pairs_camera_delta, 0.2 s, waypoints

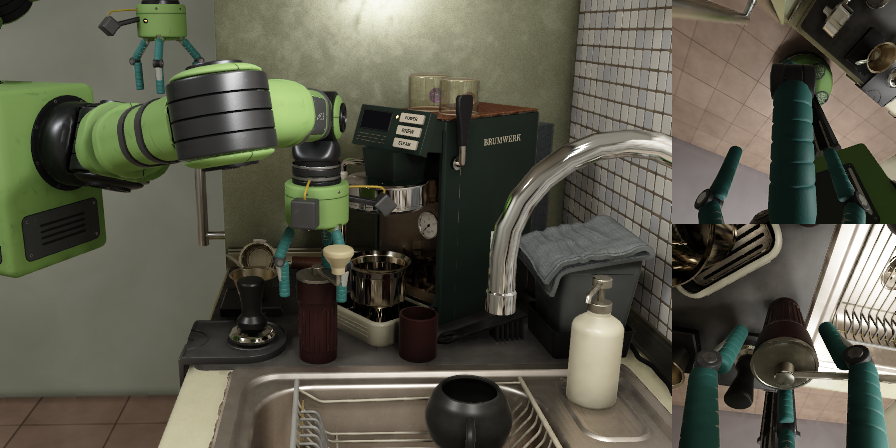R -25 86 966, 0 97 26, 71 18 -68, 76. L -298 -233 1258, 0 96 26, 90 11 -42, 102. Camera 439, 0 -96 -26

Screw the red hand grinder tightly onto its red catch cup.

R: position x=+0 y=+35 z=+9 rotation rx=+0.1 ry=+0.0 rz=-0.1 | L: position x=+0 y=+0 z=+0
